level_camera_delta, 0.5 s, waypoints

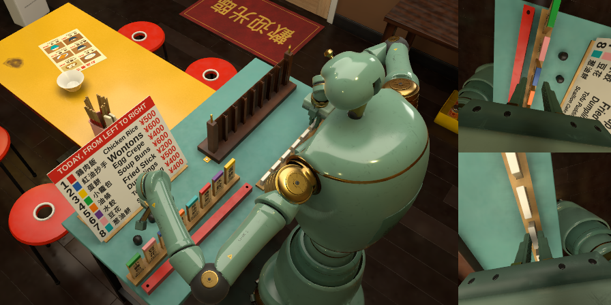R 340 1275 1088, 0 100 -1, 77 -1 -64, 14. L -190 1152 591, 0 100 0, -77 0 63, 31. Base. Camera 2119, 0 80 60, 100 -1 0

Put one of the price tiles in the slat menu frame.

R499482500500500500487
